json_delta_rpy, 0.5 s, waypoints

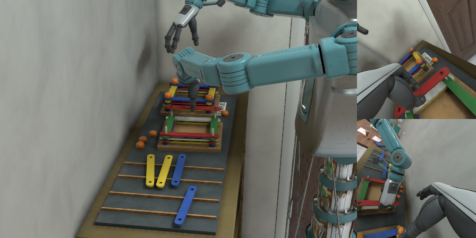R 524 -211 282, 1 0 -100, 64 77 0, 96, tips 15 -12 123, 21 106 124, 4 106 125. L 484 -127 97, 0 0 -100, -2 100 0, 9, tips 15 -29 124, 16 -61 125, 7 -45 63. Base. Camera 317 1619 834, 11 -91 -41, -99 -12 -1

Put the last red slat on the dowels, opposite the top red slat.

{"right": {"position": {"x": -0.2, "y": -0.2, "z": 0.3}}, "left": {"position": {"x": 0.0, "y": -0.1, "z": -7.3}, "rotation": {"roll": 0.0, "pitch": 0.0, "yaw": 0.5}, "grip": 0.00, "thumb": {"thumb_x": 1.1, "thumb_y": -14.7, "thumb_z": -4.4}, "index": {"index_x": 2.4, "index_y": 15.4, "index_z": -5.2}, "middle": {"middle_x": 0.0, "middle_y": -0.1, "middle_z": 0.0}}, "base": {"forward": 0.0, "left": -0.1, "turn_left": 0.0}}
